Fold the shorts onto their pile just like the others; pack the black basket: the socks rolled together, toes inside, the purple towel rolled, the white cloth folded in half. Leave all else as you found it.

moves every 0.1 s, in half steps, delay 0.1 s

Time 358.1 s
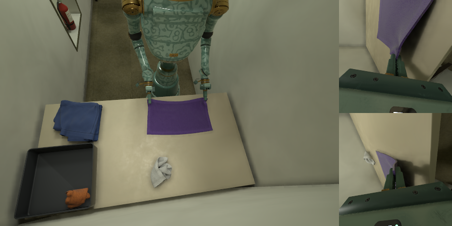C565 R491788400509555417494583555004e462718501 L600788413509556417494583555003e594716517

R498510525 L496508524
R498502507
hold
hold
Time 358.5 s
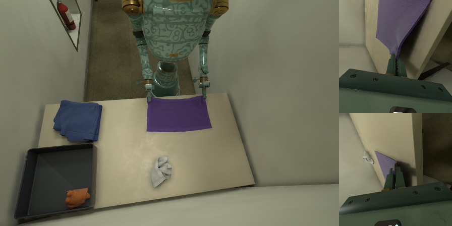C565 R491790405509554417494584554004e469716506 L599790417509555417493584555003e589715520

hold
hold
hold
R502498499
R502498499
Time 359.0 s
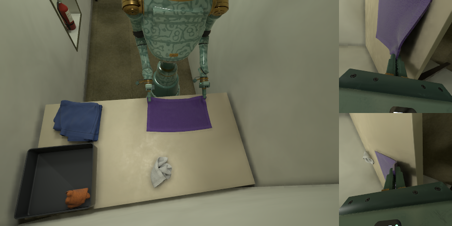C565 R491790404509554417494584554004e469716506 L599789417509555417493584555003e589715520

L500500500
hold
hold
R495500497503494500500e472504494 L504500499499500498500
R491502495506486501500e443506487 L507502496
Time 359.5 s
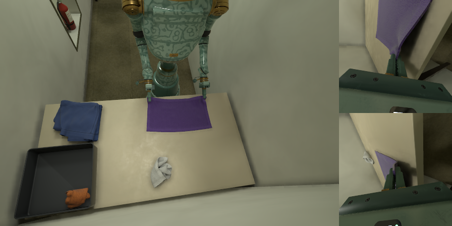C565 R491789404510555417494584554004e467716506 L599790417509555417494584554003e589716519

R491502492507482502500e421506477 L507504496
R491502495507484502500 L509504498
R493502501506492501500
hold
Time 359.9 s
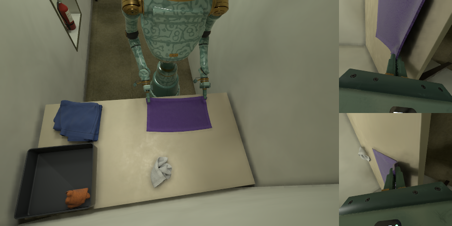C565 R489790403518558421487581557004e454717502 L601790416510555417494584554003e590716519

R501500502
R500500500500498500500
hold
hold
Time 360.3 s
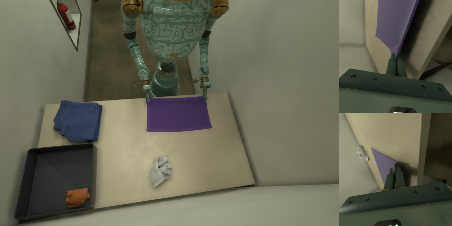C565 R489790403519559421486581557004e452717501 L601790416510555417494584554003e590716519

hold
hold
hold
R501500502
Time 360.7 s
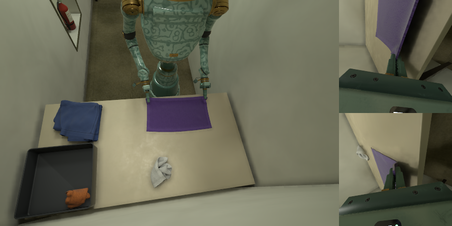C565 R489790403519559422486581557004e452717501 L601790416510555417494584554003e590716519

hold
hold
hold
R498500501500500500508 L500500500500500500510
L500500500500500500509
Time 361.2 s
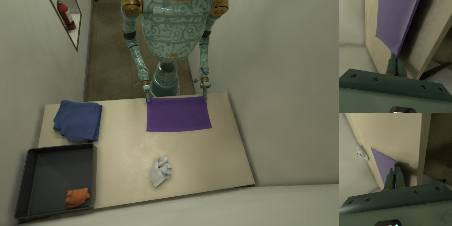C565 R489790403519559422486581557004e452717501 L601790416510555417494584554003e590716519

hold
L500498500
R500500500500500500506 L500498500499500498506
hold
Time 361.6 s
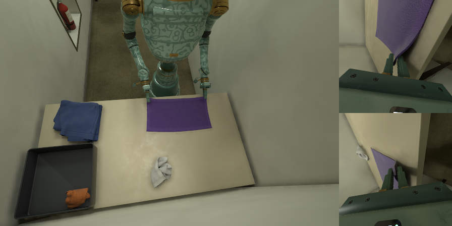C565 R489790403519559422486581557012e452717501 L601790416510555417494584554012e590716519

hold
hold
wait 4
R495486525506496498500 L496484529503500503500
R488472549510492497500 L493470555505502503504
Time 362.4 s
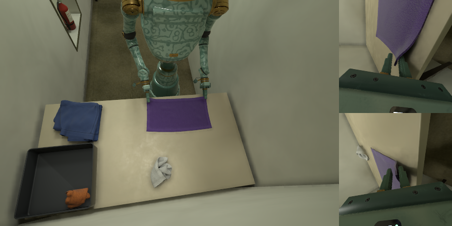C565 R489790403519559422486581557018e452717501 L601790416510554416495584554018e589716519

R488466554512488495500 L494462549503506497500
R489466543513488494506 L495460525501510492505
R495464522511492488500 L497460505499518486500
R497458505509494482505 L496458498495524481504
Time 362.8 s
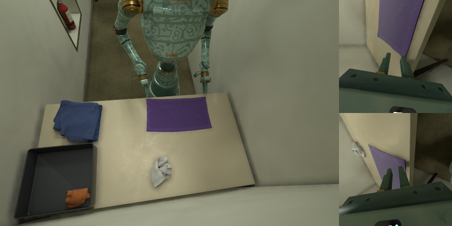C565 R486783414528565430484575564024e431709502 L600782425507556417500583556027e597709530

R497454500505496478500e450474490 L497458497492526478500
R496450495502498475505e459476495 L496456498492526478505
R495448491501500473500 L493456495492526478500
R496446485501500473505 L492456494493524479504
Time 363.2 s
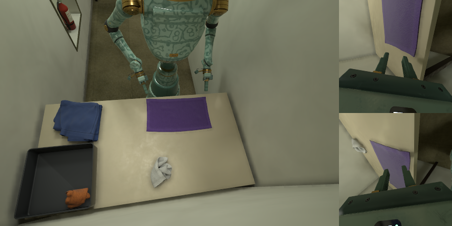C565 R485772414540562433496575566034e421703500 L599772425499551414524583550036e606705533

R495444478502498475500 L491456492493524479500
R494440474502498475506 L490456490493526479505
R495436465501500473500 L490454488494526477500
R497440461502500475500 L490456488493524479500
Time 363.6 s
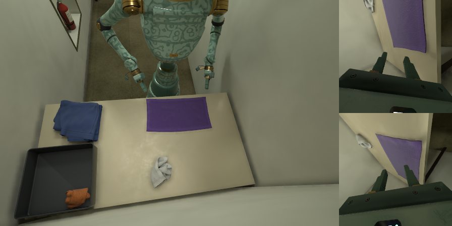C565 R484762410550556434508573568045e413698495 L597764423492548413543581541045e614702532

R498462473503498485500e478484474 L494474492495514488500
Re495496494
R500498500499500498500 L500498500
hold
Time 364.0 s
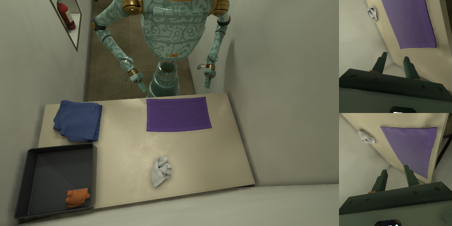C565 R484753405557551435516570569045e408695489 L596758421487547413555577533045e622699530

hold
hold
hold
B500500502
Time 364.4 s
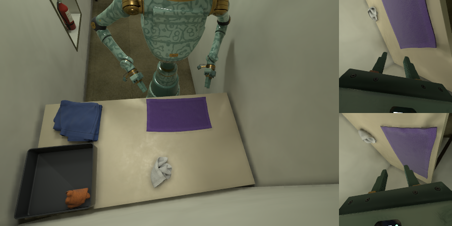C565 R484753405557550435516571569045e408695490 L596758421487547413555577533045e622699530

B501499507
B502498515
B504497523
B505496531
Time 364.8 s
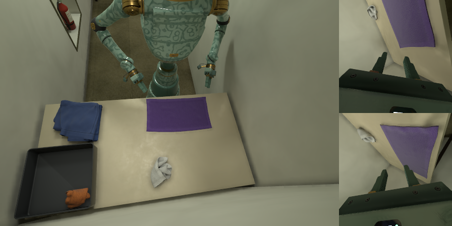C565 R485753404559550436515571569045e408695487 L597758423489547412554577534045e621699532

B505495538
B506494546
B508494553
B509493558
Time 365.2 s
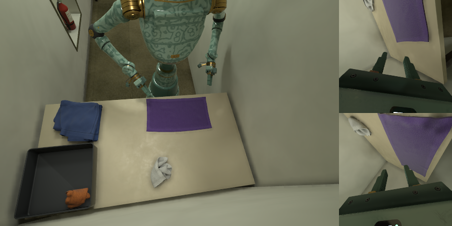C565 R493753397565550443507571570045e407695471 L602758429499547412550577540045e613699540

B510492563
L500500500 B510492569
B511491573
B511491576
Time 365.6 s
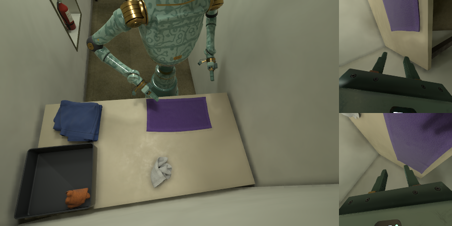C565 R508753388575550457493571570045e409695444 L609758439515547413541577549045e599699551

B512491580
B513490582
B513490583
B513490584
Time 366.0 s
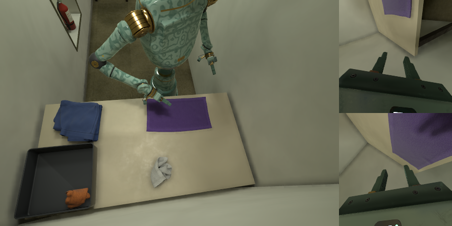C565 R529753381583550475477571567045e420695412 L615758455535547419529577557045e579699561

B512490583
B512490582
B512491580
B512491578
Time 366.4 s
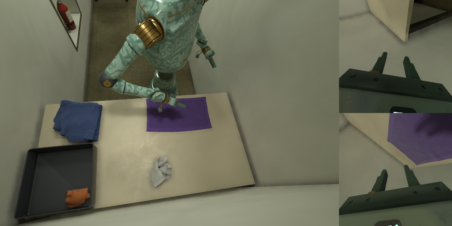C565 R552753379587550497461571559045e438695382 L617758472555547431514577562045e555699566

B512491575
B511491571
B510492566
B509493561
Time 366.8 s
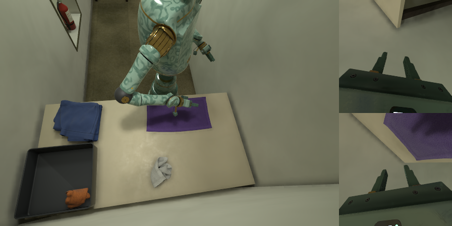C565 R573753383585550517449571549045e461695360 L615758488569547445499577564045e534699565

B508493554
B507494548
B506495542
B505496534
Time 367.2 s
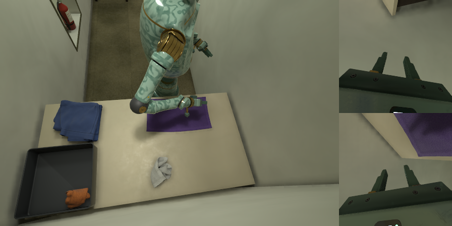C565 R589753389580550532441571538045e485695345 L611758500578547458487577563045e515699561

B504496526
B503497518
B501499511
hold
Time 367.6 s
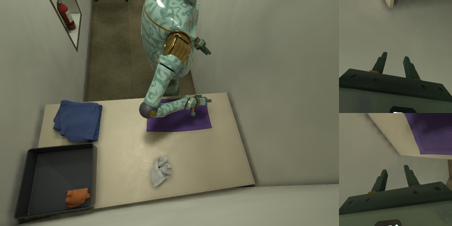C565 R594753392578550537438571534045e492695342 L609758504581547464483577562045e511699559

hold
hold
hold
hold
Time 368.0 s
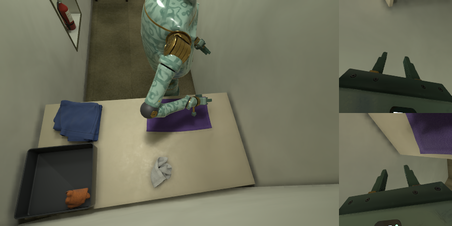C565 R594753392578550538438571534045e493695342 L608758505581547464483577562045e510699559

R502502496
R510508484494502502500
R523516465488506505500
R535526445484510508500e516516507
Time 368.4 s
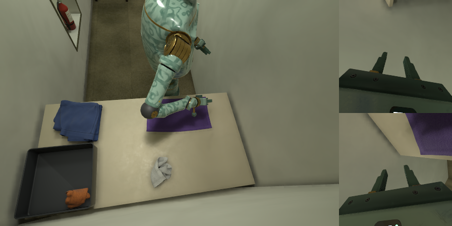C565 R596755390578552536438571532045e495696341 L608758505581547464483577562045e510699559

R544532427480512511500e523522509
R548536414477514516500e532524507
R552536403478514521500e542524507
R552534397479514525500e550526508
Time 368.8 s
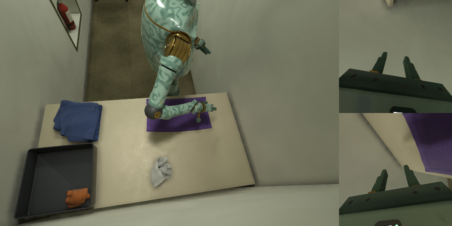C565 R604761376576561522435570528045e499699342 L608758505581547464483577562045e510699559

R551526401485510528500e557526510
R546516415493504532500e564526512
R542506434503496532500e571522511
R533498462513490531500e574516509
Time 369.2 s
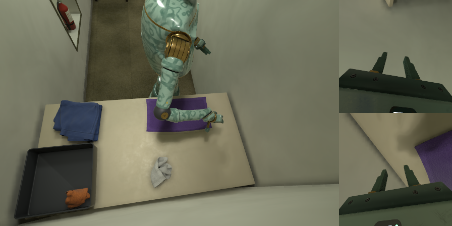C565 R616767355562578510423558526045e512704344 L608758505581547464483577562045e510699559

R526486491524484529500e575508506
R514478520536478528500e568502504
R499470540543474524500e561498502
R485464554548472523500e551494499
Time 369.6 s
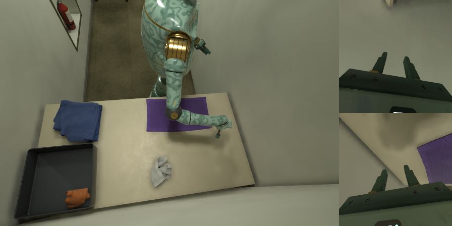C565 R622765352542586531410536524045e527706345 L608758505581547464483577562045e510699559

R473458559548472523500e544490497
R464458553545474523500e536488494
R460456546542474522500e531488493
R460456536539474519500e528488493
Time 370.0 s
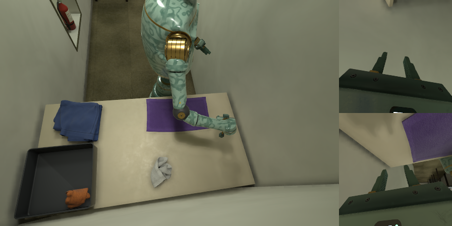C565 R617756364519574564402514512045e536705345 L608758505581547464483577562045e510699559

R463458528534478516500e523490494
R470460517529480513500e519490495
R475466510523482509500e516490497
R481472505518486506500e513492497
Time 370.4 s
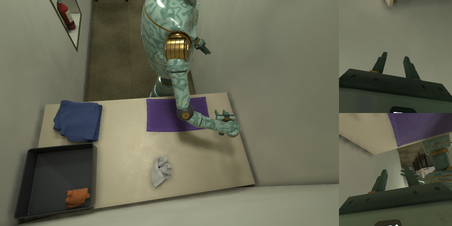C565 R609746370497555584400501496045e542702343 L608758505581547464483577562045e510699559

R487480503513490503500e509494498
R490488503508494501500
R496494501506496501500
R498498501
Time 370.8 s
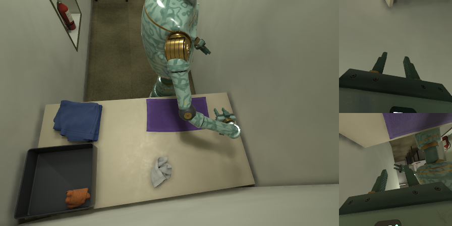C565 R606742370491548587401500489045e543701343 L608758505581547464483577562045e510699559

R501498502500500500500
hold
hold
L500498497
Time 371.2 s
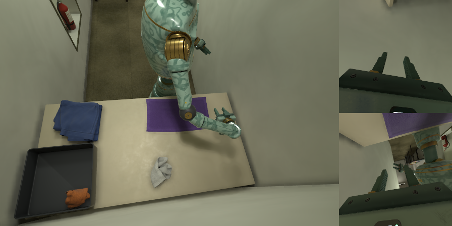C565 R606742370490547588401500489045e544701343 L608758505581547464483577562045e510699559

L506492482499506493500
L515480452499516483500
L520466414498528473500
L520452377501542463500
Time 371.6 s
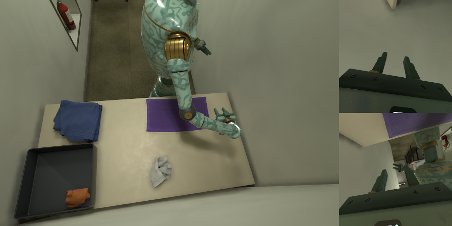C565 R606742371490547588401500489045e544701343 L610756498581540458494578562045e511703554

L512442342504554455500e539550447
L498440315509566451500e546556431
L481446301515574449500e557558419
L465460303523578450500e566552414
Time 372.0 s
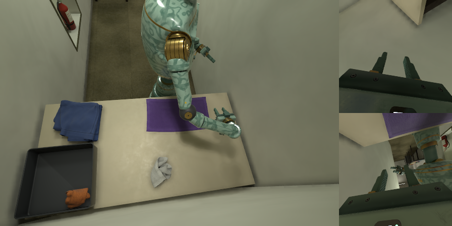C565 R606742371490547588401500489045e544701343 L613745467570519431538571558045e518712544

L455474314533576449500e575542412
L456490337541572453500e578532412
L464504369547562456500e577522418
L478512401547550459500e569512427
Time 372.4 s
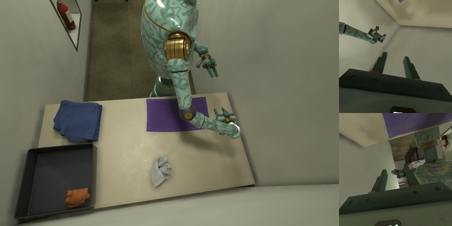C565 R606742370490547588401500489045e544701343 L604739424526522406589532532045e537722520

L491514432543538464500e558504439
L500510456537526472500e546500452
L504506476524514482500
L502502490511506491500
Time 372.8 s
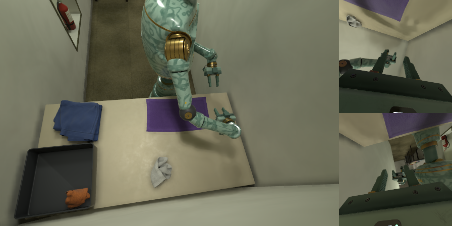C565 R606742370490547588401500489045e544701343 L602742411510545411599502513045e546723510

hold
hold
hold
hold
R498508501e499496486 L500508500e503508500
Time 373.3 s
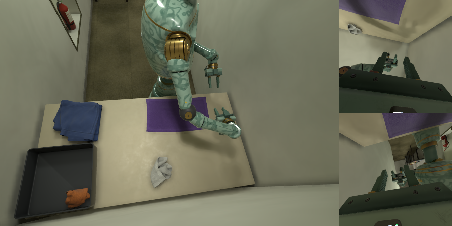C565 R606742370490547588401500489045e544701343 L603742410510547412599500511045e547723510

R498522501e498498473 L500520500e504522502
R499534498e499508470 L500534500e505536503
R500544497e502518475 L500544500e505542503
R500554500e506524482 L500552500501500502500e503544503
